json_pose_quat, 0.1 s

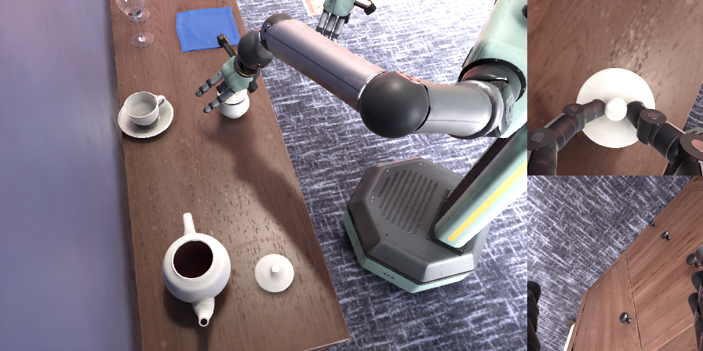R 484 37 910, 0 0 -100, 0 100 0, 126, tips 0 -75 145, 23 74 147, 0 74 147, -23 74 147. L 625 349 900, 44 -19 -88, -40 -91 0, 15, tips 0 18 145, 23 -85 142, 0 -15 147, -23 -90 139. Camera 177 952 1697, 26 -44 -86, -86 -51 1
{"right": {"position": [0.484, 0.037, 0.910], "rotation": [0.001, 0.000, -1.000, 0.001], "gripper": 0.126, "thumb": [0.000, -0.075, 0.145], "index": [0.023, 0.074, 0.147], "middle": [0.000, 0.074, 0.147], "ring": [-0.023, 0.074, 0.147]}, "left": {"position": [0.625, 0.349, 0.900], "rotation": [0.050, 0.949, -0.200, 0.240], "gripper": 0.015, "thumb": [0.000, 0.018, 0.145], "index": [0.023, -0.085, 0.142], "middle": [0.000, -0.015, 0.147], "ring": [-0.023, -0.090, 0.139]}}

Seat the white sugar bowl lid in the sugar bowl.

{"right": {"rotation": [0.000, 0.000, -1.000, 0.000]}, "left": {"position": [0.626, 0.350, 0.895], "gripper": 0.000, "thumb": [0.000, 0.013, 0.144], "index": [0.023, -0.084, 0.142], "middle": [0.000, -0.008, 0.144], "ring": [-0.023, -0.092, 0.138]}}
